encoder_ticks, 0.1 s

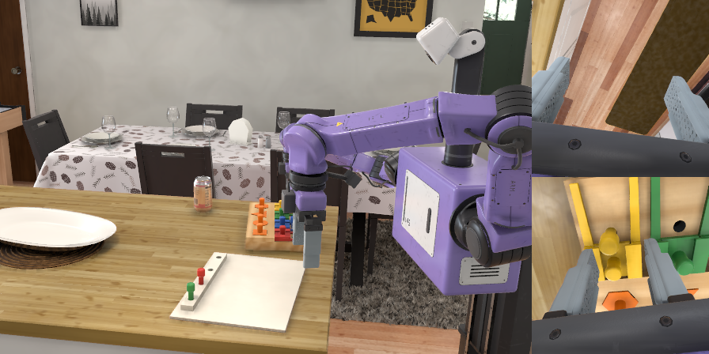R joints 147 115 56 81 -66 -132 22, 299 -706 94, 0 0 -100, 6 100 0, 46. L joints 170 28 22 108 -4 -89 55, 441 225 304, 0 0 -100, 0 100 0, 94. Torso joints 826. Base. Camera 659 1235 757, -13 -95 -29, -99 13 2
3716,3357,2681,2972,1299,544,2299,46,3978,2361,2303,3273,2001,1032,2673,94,826,0,0,2048

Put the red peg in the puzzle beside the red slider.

3698,3329,2649,3074,1361,542,2434,46,3976,2362,2303,3274,1999,1033,2673,94,827,0,0,2048
